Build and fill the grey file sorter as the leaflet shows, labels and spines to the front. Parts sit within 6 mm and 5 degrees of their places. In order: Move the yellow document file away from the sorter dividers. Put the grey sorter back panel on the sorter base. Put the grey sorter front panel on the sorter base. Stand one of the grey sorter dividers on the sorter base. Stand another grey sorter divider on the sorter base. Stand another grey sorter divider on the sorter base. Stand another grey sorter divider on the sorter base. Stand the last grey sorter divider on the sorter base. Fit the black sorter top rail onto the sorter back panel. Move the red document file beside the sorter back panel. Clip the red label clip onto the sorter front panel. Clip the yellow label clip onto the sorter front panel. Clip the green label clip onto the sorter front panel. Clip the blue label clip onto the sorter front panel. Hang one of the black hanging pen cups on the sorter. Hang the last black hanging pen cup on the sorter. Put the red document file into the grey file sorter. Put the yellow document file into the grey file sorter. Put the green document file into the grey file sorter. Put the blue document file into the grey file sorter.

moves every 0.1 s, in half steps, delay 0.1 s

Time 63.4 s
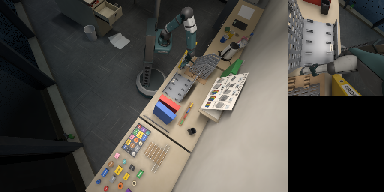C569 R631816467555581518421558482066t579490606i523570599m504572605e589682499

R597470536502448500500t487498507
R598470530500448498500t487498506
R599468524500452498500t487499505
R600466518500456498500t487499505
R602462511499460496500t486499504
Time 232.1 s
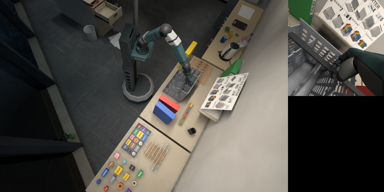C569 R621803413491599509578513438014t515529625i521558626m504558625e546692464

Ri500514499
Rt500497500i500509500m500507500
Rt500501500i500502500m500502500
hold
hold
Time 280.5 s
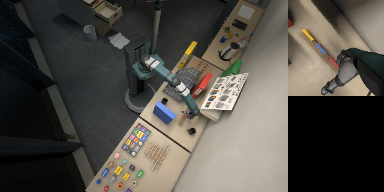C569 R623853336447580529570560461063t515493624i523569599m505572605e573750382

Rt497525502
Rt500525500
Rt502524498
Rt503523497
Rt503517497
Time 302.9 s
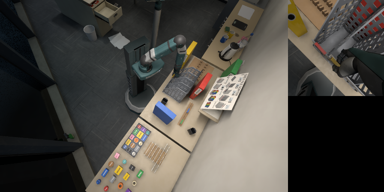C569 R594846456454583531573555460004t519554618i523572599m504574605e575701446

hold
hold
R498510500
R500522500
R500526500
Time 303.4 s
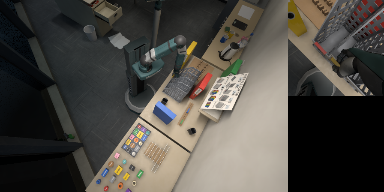C569 R594847456454583531573555460004t519554618i523572599m504574605e576702446

R498524500
R500514500
hold
R500500500
hold
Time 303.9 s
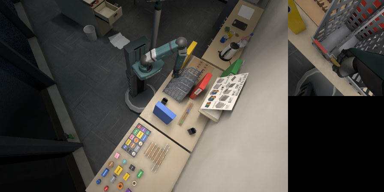C569 R594852456454583531573555460004t519554618i523572599m504573605e579706447

Rt498489505i500499500
hold
Rt497489505i500501500
Rt498492503i500501500m500501500
Rt499497501
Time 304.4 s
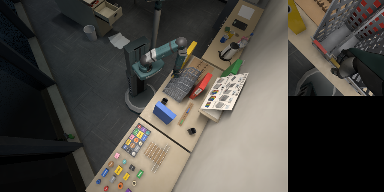C569 R594852456454583531573555460013t517544622i523571599m504573605e579706447

Rt500499500
Rt500502500
hold
Rt500502500
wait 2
R502494498
R505484497
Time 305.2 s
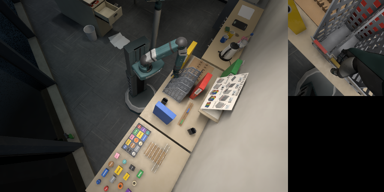C569 R594852456454583531573555460015t516543623i523572599m504574605e579706447

R503460496
R500436498
R500416500
R498404502
R498398500
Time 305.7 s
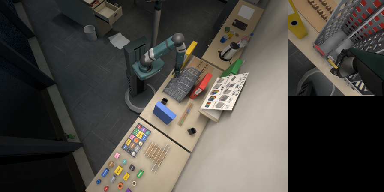C569 R595837455454583531573555460015t516543623i523572599m504574605e570696445

R498398498500500502500
R499398494499500504500
R501400486
R507412465499500504500
R513428439499502506500
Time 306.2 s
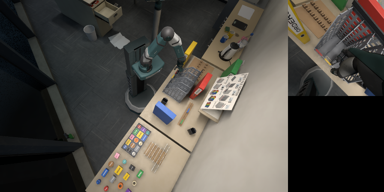C569 R595810453454583531573555460015t516543623i523572599m504574605e547680443

R519444420499506504500
R523454409500508502500
R523456407500508502500
R523454407500508502500
R523450411500508500500
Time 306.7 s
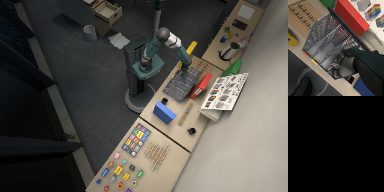C569 R600796431454582533569557454015t516543623i523572599m504574605e538676436

R520450414498508500500
R513458431500506500500
R509472453500504500500
R504488476
R501498492
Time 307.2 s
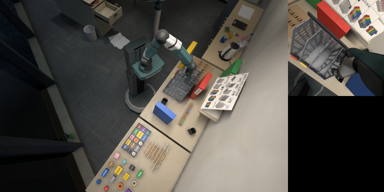C569 R603786415456583536566556450015t516543623i523572599m504574605e536676432

R498500498
hold
hold
hold
B497500496
B487500483
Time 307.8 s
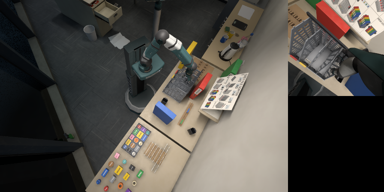C569 R603785413456583535566556450015t516543623i523572599m504574605e536676432

B474501465
R495498503 B462502447
R496498501 B453503437
B448503432
B448504432
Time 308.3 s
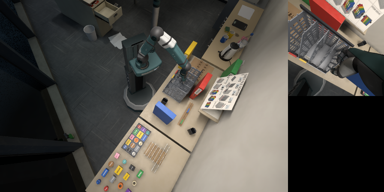C569 R589785413461583541559556442015t516543623i523572599m504574605e525676440

B453503437
B462502450
B473502465
B487501482
R502500498 B500501490
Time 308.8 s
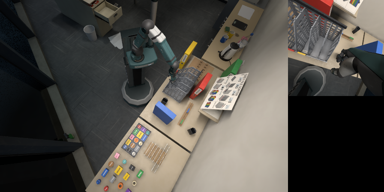C569 R569785416470583548546556432015t516543623i523572599m504574605e511676455

B512501483
B522500465
B530500449
R497502493 B535499438
B539498430
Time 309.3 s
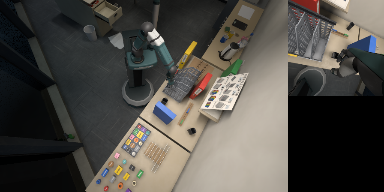C569 R563785401475583551539556427015t516543623i523572599m504574605e509676446

B541498427
B540498430
B536498436
B530499446
B522499460
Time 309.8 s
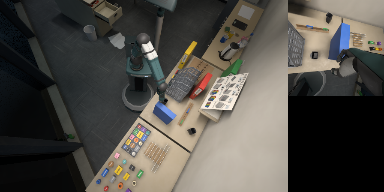C569 R542785364488582555519557420015t516543623i523572599m504574605e502676421

R501498504 B513500476
B505500494
R503498505 B501500510
B502500523
B505500535
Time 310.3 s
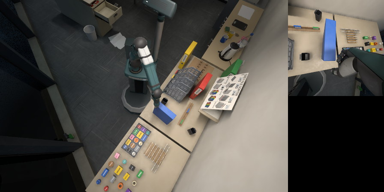C569 R535785355492583556514556419015t516543623i523572599m504574605e498676414

R500502498 B507500545
B508500554
B509501562
R502498502 B510501569
B511501574
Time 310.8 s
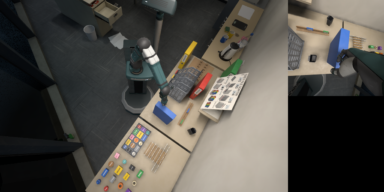C569 R551785361483583554528556422015t516543623i523572599m504574605e505676413

R500500500 B512501577
B513501580
B512501580
B512501578
B511501574
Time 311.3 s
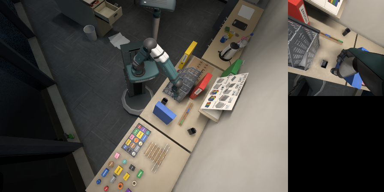C569 R575785376468583547549556433015t516543623i523572599m504574605e515676413

B510501568
B509501561
B508501554
B507500544
B505500533
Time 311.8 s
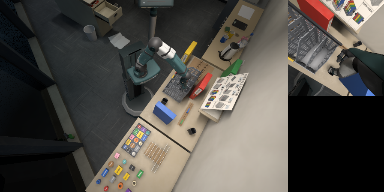C569 R591785394458583537563556447015t516543623i523572599m504574605e524676415

R498500498 B503500523
B501500511
hold
hold
R502512476500506500500
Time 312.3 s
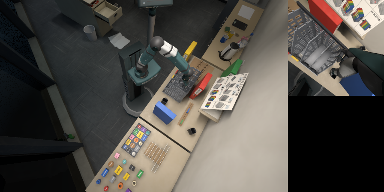C569 R594785400455583534567556452015t516543623i523572599m504574605e527676416

R505524450500512498500
R509542426498516498500
R512558415498516498500
R512568413498514498500
R512570413498512498500
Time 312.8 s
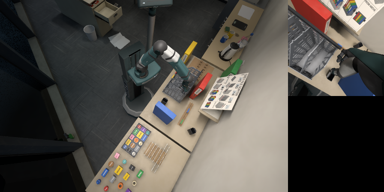C569 R596792388459583538563556446015t516543623i523572599m504574605e534680409

R514572415498510498500
R516574415498508498500
R517574418498506498500
R517574418
R517574420498500500500
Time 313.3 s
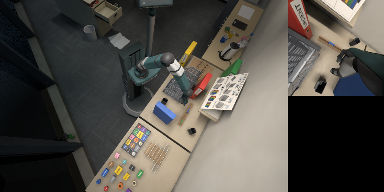C569 R600813364464584541557555439015t516543623i523572599m504574605e547692393

R519574420500496500500
R521574420500492500500
R523576421500490502500
R523576419500486502500
R525574419500480502500
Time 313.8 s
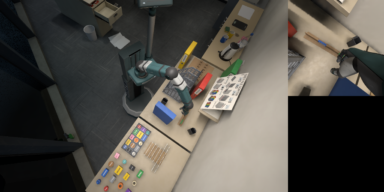C569 R605833342461583540558556442015t516543623i523572599m504574605e557713377

R527572420502474502500
R526568423501470504500
R519554438502472502500
R513538460502476502500
R508518481
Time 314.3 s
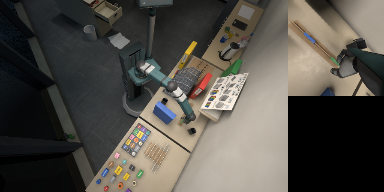C569 R611850322449580532568560457015t516543623i523572599m504574605e562743366

R503506494
R500500498
hold
R500502500
R498510502
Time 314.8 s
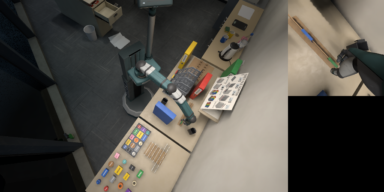C569 R612853319447580529570560461015t516543623i523572599m504574605e562749365

R496518501
R498526502
R500530500
R500532500
R498532500
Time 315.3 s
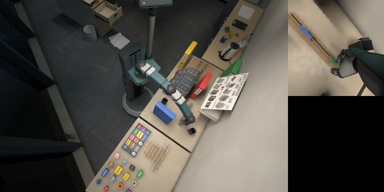C569 R611859320447580529570560461015t516543623i523572599m504574605e563753365

R498528500
R498524502
R498518502
R498510502
hold
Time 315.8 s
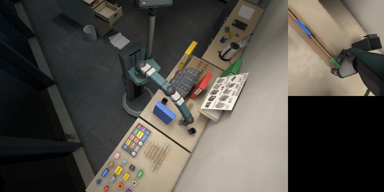C569 R611865320447580529570560461015t516543623i523572599m504574605e563759365

hold
R500500500
hold
Rt502510496
Rt502511495
Rt502511495
Rt502511494
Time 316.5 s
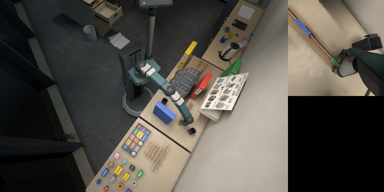C569 R611865320447580529570560461006t518552620i523572599m504574605e563759365

Rt502510494
Rt502510494
Rt502510494i500499500m500499500
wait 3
R500488500
R500476500
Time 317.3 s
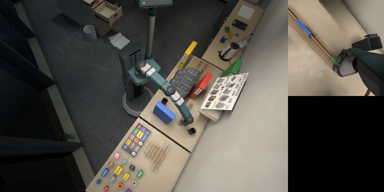C569 R611865320448580529570560461003t519555618i523573599m504575605e563759365

R500464500
R498458502
R493450507500502500500
R485442516500504500500
R472434529498510500500
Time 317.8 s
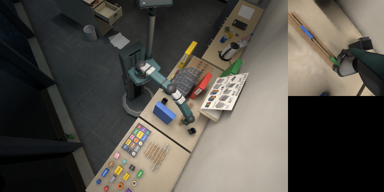C569 R610856321448580529570560460003t519555618i523573599m504575605e562748365

R461430544498514498500
R455428555498516498500
R457428559500514500500
R460432562500514500500
R461434566500512500500
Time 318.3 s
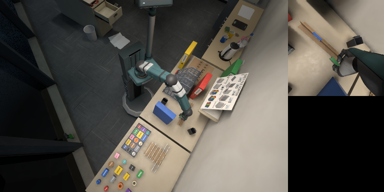C569 R601838333453582534566558452003t519555618i523573599m504575605e557719372

R463436570500512500500
R467438571500510500500
R470442574500508500500
R472444576502508500500
R473444580502506500500
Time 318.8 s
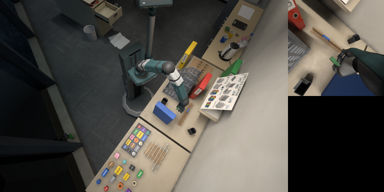C569 R592823349458583537562556445003t519555618i523573599m504575605e547697385

R473446582502504500500
R477452583
R480454586
R482458588
R483462590502498500500
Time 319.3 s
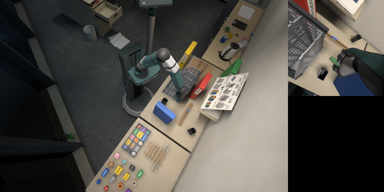C569 R585809371460583539560556443003t519555618i523573599m504575605e536683401

R487468593502496502500
R489472596502494502500
R492478600502490502500
R494486601502488502500
R498498601502488502500
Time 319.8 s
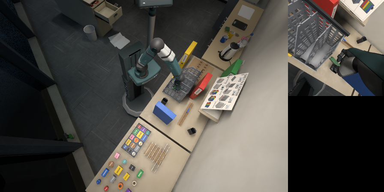C569 R581800398458583538563556447003t519555618i523573599m504575605e526676414

R500510602502488502500
R502524598501486504500
R503538592501486504500
R505556582502490502500
R505570570500492502500
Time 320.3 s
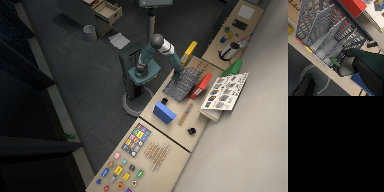C569 R580804424452581533567559455003t519555618i523573599m504575605e528676422

R506582556500494502500
R506588544500496500500
R505586529500498500500
R503580519
R504576511
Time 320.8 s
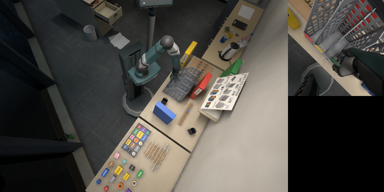C569 R581824437448580531568560459003t519555618i523573599m504575605e548686427

R502574509
R501562504
R500544502
R500522500
hold
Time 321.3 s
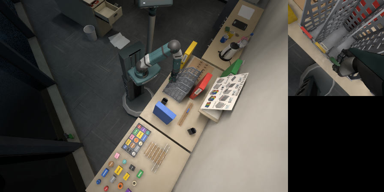C569 R582841439448580531568560459003t519555618i523573599m504575605e562698430

hold
hold
R502508500500496500500
R504516501
R504516501500496500500
R502514500
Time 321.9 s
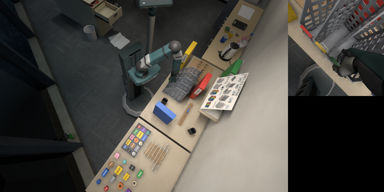C569 R582843439448580530569560460003t519555618i523573599m504575605e564700430

R500514500
R500512500
R500506500
hold
hold
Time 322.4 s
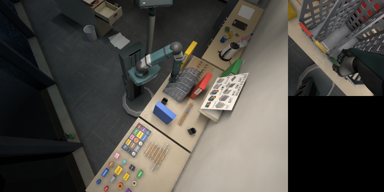C569 R582847439448580529570560461003t519555618i523573599m504575605e566702430

R500512498
R500522498
R500526498500502500500
R500524500
R498516500
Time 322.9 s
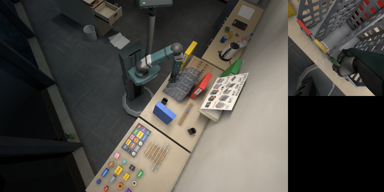C569 R582851439448580530569560461003t519555618i523573599m504575605e569705430

hold
hold
Rt497489505i500499500m500499500
hold
Rt497489505i500501500m500501500
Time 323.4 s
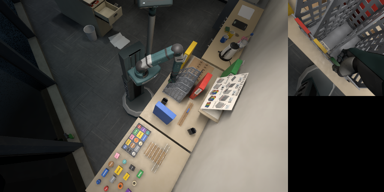C569 R582853439448580530570560460006t518552619i523572598m504574604e570707430

Rt498491503i500501500m500501500
Rt499496501
Rt499499500
Rt500501500
hold
Rt500501500
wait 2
R502492498
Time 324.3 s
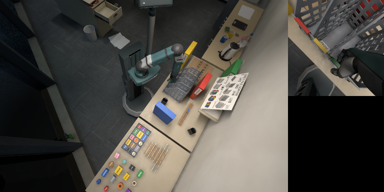C569 R582853439448580530569560460016t516543623i523573598m504575604e570707430

R505482497
R505456497
R502430498500502500500
R498410500
R498400498
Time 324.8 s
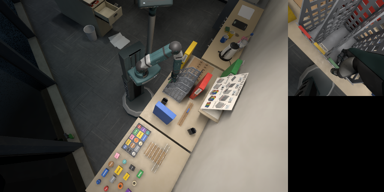C569 R583842439448580530569560460016t516543623i523573598m504575604e564700429

R499394496
R499392494500502500500
R498392491
R498392487500504502500
R498394479500506502500
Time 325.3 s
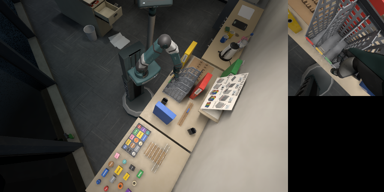C569 R583813437450581531569559459016t516543623i523573598m504575604e541682427

R498398469500508500500
R495410450500514500500
R495428430500520500500
R494464411500524498500
R494500399500526498500
